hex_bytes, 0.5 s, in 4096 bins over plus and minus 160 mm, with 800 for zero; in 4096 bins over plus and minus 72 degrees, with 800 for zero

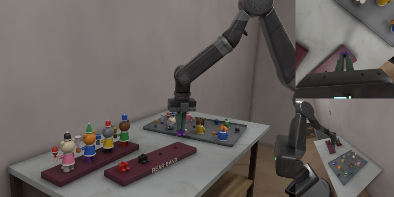R 147 360 1136, 0 100 1, 99 0 16, 7. Base. Camera 458, 0 21 98, 100 -2 0

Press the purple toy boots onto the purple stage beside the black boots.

43F40086F7FF7FD504FFF800800800
